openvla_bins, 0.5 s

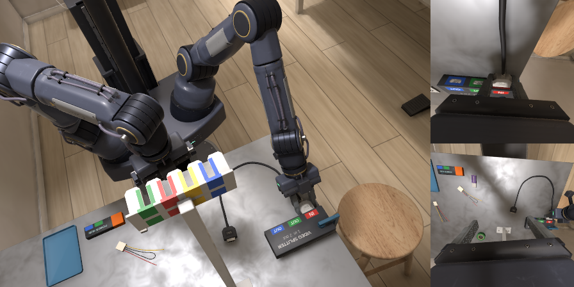R -97 81 770, 16 55 82, 85 -50 17, 110. L 260 181 978, 32 85 42, 91 -39 9, 39. Camera 961, -16 -55 -82

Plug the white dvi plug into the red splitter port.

128 128 128 128 128 128 255 125 122 125 128 128 128 130
